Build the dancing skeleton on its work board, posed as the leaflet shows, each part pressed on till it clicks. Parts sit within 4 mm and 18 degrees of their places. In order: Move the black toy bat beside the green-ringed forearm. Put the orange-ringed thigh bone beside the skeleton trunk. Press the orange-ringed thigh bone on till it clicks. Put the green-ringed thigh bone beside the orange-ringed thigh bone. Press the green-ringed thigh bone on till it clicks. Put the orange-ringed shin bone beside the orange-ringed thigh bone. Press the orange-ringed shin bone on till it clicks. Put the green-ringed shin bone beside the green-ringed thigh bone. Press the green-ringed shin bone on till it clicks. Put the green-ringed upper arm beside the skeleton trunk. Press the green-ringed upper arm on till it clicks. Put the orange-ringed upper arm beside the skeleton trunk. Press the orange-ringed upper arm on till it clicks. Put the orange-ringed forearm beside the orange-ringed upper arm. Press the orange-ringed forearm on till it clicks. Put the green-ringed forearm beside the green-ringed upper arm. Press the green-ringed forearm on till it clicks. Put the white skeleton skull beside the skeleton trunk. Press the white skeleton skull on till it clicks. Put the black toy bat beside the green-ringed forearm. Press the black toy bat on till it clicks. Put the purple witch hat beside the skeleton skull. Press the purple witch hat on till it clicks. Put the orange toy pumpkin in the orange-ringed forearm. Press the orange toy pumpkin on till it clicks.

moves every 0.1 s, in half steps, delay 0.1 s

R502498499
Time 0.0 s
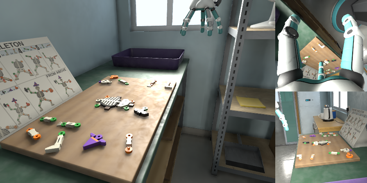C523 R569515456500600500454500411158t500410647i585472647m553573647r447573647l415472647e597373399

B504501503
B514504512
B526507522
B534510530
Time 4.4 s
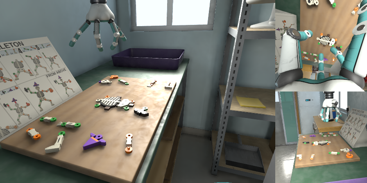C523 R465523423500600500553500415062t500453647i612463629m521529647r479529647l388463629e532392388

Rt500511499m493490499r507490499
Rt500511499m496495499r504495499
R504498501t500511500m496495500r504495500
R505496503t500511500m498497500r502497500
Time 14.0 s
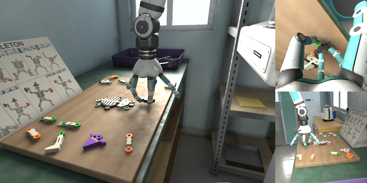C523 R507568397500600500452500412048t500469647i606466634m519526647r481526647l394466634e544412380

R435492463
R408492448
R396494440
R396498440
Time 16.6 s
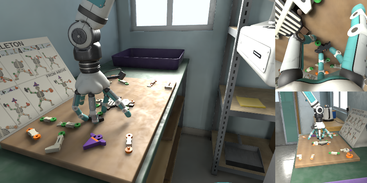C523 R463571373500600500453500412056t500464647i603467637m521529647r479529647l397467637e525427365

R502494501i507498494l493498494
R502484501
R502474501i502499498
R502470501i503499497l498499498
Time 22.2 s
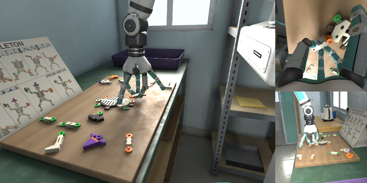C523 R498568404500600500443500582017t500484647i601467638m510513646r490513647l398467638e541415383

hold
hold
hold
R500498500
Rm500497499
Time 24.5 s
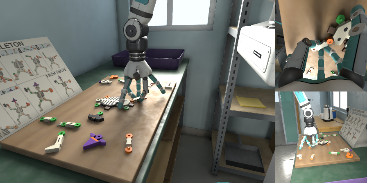C523 R498571404500600500443500582019t500483647i601467638m510514647r490514647l398467638e539418384

Rt500497500m503503500r498502500
Rt500496500r498503500
Ri504499498l496499497
Ri507498495l493498494
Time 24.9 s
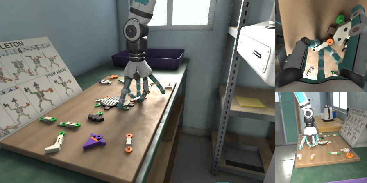C523 R498572404500600500443500582025t500480647i601467638m512517647r488516647l398467638e539418384

R502496499i508497494l492497493
R502482499i507498494r500500499l493497494
R496472501l495498496
R467478500i503499497
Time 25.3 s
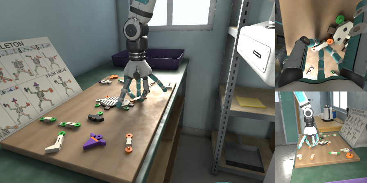C523 R498569404500600500443500582027t500479647i610464632m513517647r488517647l390464631e541416383

R440490499l499500499
R454502498t500500499
R485510500i501500499
R502512501
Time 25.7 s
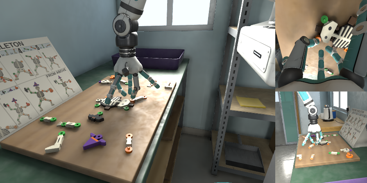C523 R489568404500600500443500582027t500479647i612464629m513517647r488517646l388464630e537419382

R504514501
R502518501t500499501
R502522501t500498502
R501522504t500496503
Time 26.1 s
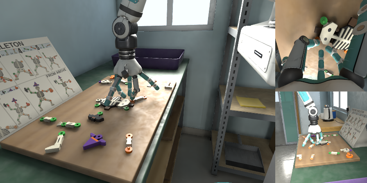C523 R489569403500600500443501582025t500481644i613464629m513517647r488517646l388464629e536419383

Rt500495504
Rt500494504
Rt500493505
hold
R502506506t500492506
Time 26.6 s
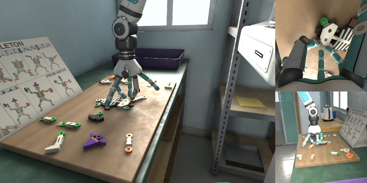C523 R489570403501600499443501582025t500482644i613464629m513517647r488517646l388464629e536420383

R501494504t500491506
R503484503
R503476503t500493503r499501500
R501476512502508501500t500500499
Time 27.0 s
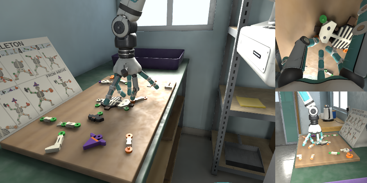C523 R489568404500600500443501582030t500475650i613464629m513517647r488517646l388464629e538418382

R499480527500522500500t500504497
R493480553500542500500
R489478575500558500500t500503498
R487480584500564500500
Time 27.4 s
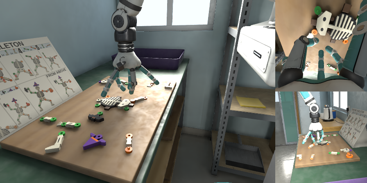C523 R487563412500600500463500593029t500477647i613464629m513517647r487518646l388464629e540418386

R485486585500566500500
R485492585500568500500
R487496584500566500500
R487500584502566501500
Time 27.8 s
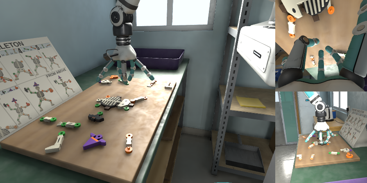C523 R484560431500600499514501599028t500478647i613464629m513517647r487518646l388464629e540423395

R487504584502566501500
R487510584500566500500
R488516580500562500500
R491516560502546499500
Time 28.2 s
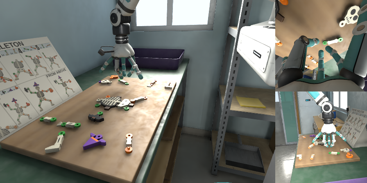C523 R481562448500600499555501583028t500478647i613464629m513517647r487518646l388464629e539429402

R495512536502530501500
R498504515502514501500
hold
hold
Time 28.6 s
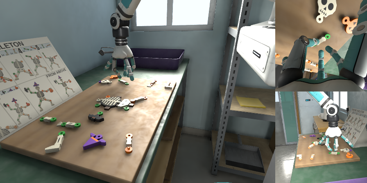C523 R479565457500600500575500567028t500478647i613464629m513517647r487518646l388464629e537435406

hold
hold
hold
R501514496t500503500m499499500r502498500
R498528494t500504498i498500502m498498499r501498499l501500501
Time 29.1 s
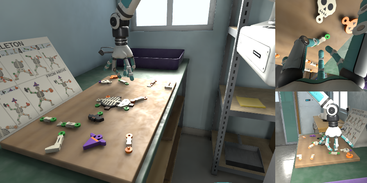C523 R479564457500600500574500567028t500478647i613464629m513517647r487518646l388464629e537435406

R498530494t500501500i500499500m499499500r500499500l499500500
R501522498t500501500i500499500r500499500
R502512499t500502499i497501503m499498499r501499499l503501503
R502506499t500502500i500501500m499498500r501499500l501500500
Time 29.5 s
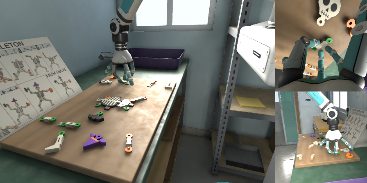C523 R479571456500600500574500567025t500480646i613463629m512516646r488516646l388464630e535439407

Rt500504500m497496500r502497500l499499499
R502500499t500503501i502500498r502498501
Rt500504500m497496500r502497500
Rt500499500m500500499r503497500
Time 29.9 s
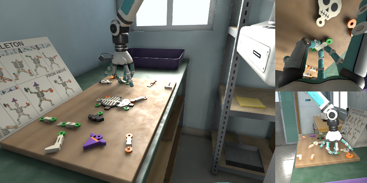C523 R478571456500600500574500567018t500483647i612464629m510514647r489515646l388464630e535439407

Rt500501500m499499500r501500500
Rt500504498i498500502m498497498r501498499l501500501
Rt500505498i496501503l503501503
Ri495501504l504502504
R501492498i494502505l504502504
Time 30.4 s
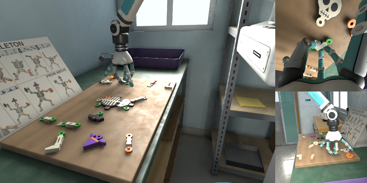C523 R479572456500600500574500567017t500484647i610464631m509513647r490514647l389464631e535439407

R501486498l503501503
R502478499i497501503
R503474497i496501503m499496499
R504476483500502500500
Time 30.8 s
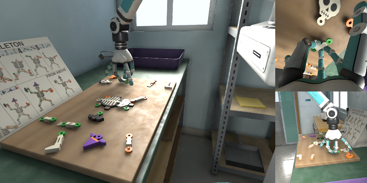C523 R479568456500600500574500567017t500484647i606466635m509513647r490514647l393465634e536438407

R506482461
R513484424500504500500i498501501l501500500
R519480392500506500500
R522482379500508500500r501497498l502501501
